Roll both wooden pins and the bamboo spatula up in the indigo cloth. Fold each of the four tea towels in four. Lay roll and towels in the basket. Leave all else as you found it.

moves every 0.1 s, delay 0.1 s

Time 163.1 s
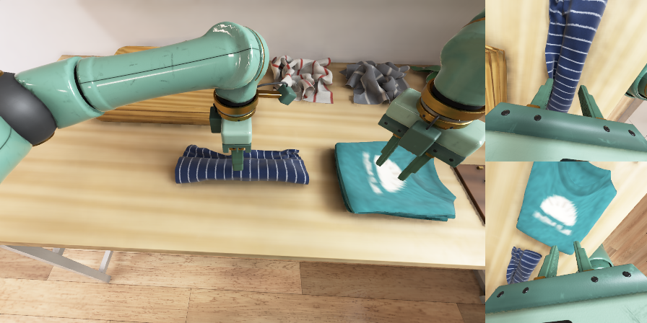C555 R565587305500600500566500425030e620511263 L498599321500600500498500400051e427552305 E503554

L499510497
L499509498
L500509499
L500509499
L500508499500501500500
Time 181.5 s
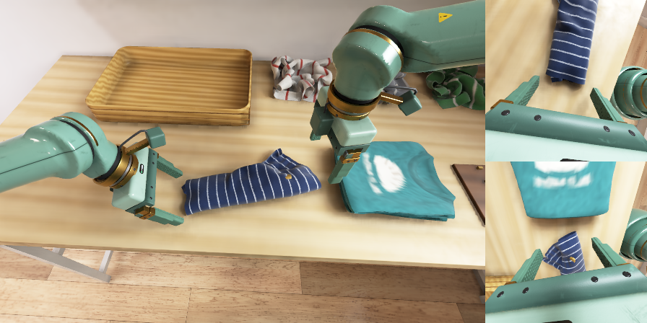C555 R539594316500600500514500401095e599513284 L468610305550586507514500401099e376566267 E503554

R496510499500498500500 L503501500499500506500
R494519499500496500497 L506501501498500511500
R495523499500496500500 L506501502497500514500
R495521499500496500500 L505501501497500515497
R496519499500496500500 L505502500497501515500
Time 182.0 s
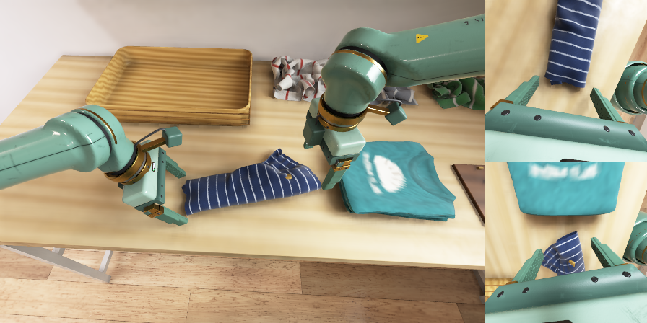C555 R537601316500600500518500402092e597517287 L470611305537593505514499401099e382566275 E503554

R498517499500497500500 L505502500498501514495
R498516499500497500500 L505501501499500513500
R499514499500498500496 L505502501499500513500
R500512500 L505503500498500513500
R500510500501499501500 L505503500498500512500
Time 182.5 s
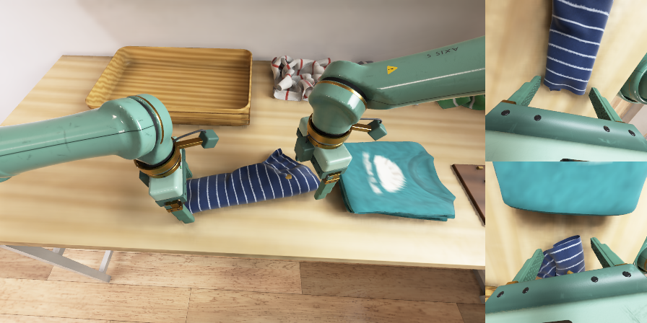C555 R536611316501600499524499403087e594522289 L473612305511599501514500401094e395564289 E503554

R500506499 L503502500499500507500
R500501499500500500500 L501500499500500502497
hold
hold
hold
